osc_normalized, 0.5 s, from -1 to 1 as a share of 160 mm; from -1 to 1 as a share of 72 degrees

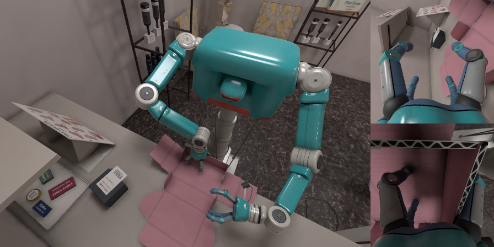R 352 -50 862, 6 1 -100, -67 74 -3, 95, tips 0 -55 123, 54 0 124, 0 54 123, -53 0 123. L 555 89 1026, 16 -98 -14, -92 -10 -38, 96, tips 0 55 123, 55 0 123, 0 -54 123, -54 0 123. Base. Camera 745 63 1696, -56 -27 -79, -44 90 1

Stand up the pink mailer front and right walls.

[-0.002, 0.003, 0.012, 0.000, 0.000, 0.000, -0.49, 0.000, 0.000, 0.000, 0.000, 0.000, 0.000, 0.000, 0.006, 0.001, -0.007, 0.000, -0.002, 0.073, -0.003, -0.073, -0.015, 0.083, 0.023, -0.52, 0.000, 0.000, 0.000, 0.000, 0.000, 0.000, 0.000, 0.000, 0.000, 0.000, 0.000, 0.000, 0.000, 0.000, 0.000]
